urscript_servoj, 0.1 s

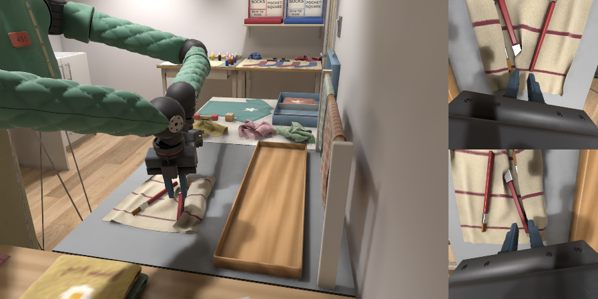R joints 88 63 -108 115 -93 61 -44, 669 -311 70, 2 23 -97, 100 8 4, 21. L joints 73 19 -93 104 -107 77 -23, 641 -148 50, -2 -14 -99, -94 33 -3, 18. Torso joints 715. Base. Camera 875 -1063 494, -11 92 -38, 99 12 -1
servoj([1.5277, 1.1082, -1.8926, 2.0068, -1.6237, 1.0567, -0.7739]) # right
rq_move(206) # right
servoj([1.2730, 0.3247, -1.6241, 1.8181, -1.8643, 1.3515, -0.4012]) # left
rq_move(213) # left
set_torso([0.715])
set_base([0.000, 0.000, 0.0000])

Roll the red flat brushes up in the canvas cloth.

servoj([1.5182, 1.0775, -1.9025, 2.0245, -1.6450, 1.0197, -0.7588]) # right
servoj([1.2218, 0.3894, -1.5762, 1.8367, -1.8677, 1.2525, -0.3668]) # left
rq_move(217) # left
set_torso([0.716])
set_base([0.000, 0.000, -0.0003])
